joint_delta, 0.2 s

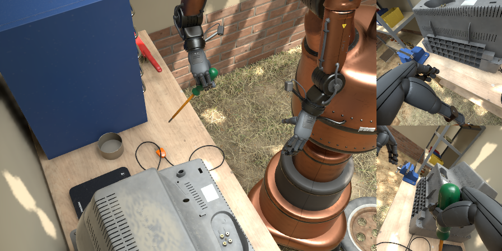R joints 51 34 -31 118 -110 -67 27, 237 -428 382, 13 30 -94, 92 33 23, 0, tips 29 45 97, 18 42 100, 6 41 103, -8 37 46. L joints -82 78 -27 124 12 -23 86, 290 -171 309, -7 -45 -89, -94 -27 21, 81, tips 13 10 103, 18 -89 104, 3 -89 105, -11 -90 102. Torso joints 525. Camera 1044 -200 1384, -53 -20 -82, -33 94 -1

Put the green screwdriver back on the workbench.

R534498494509493506376500t492523484i499493497m498485489r500500501
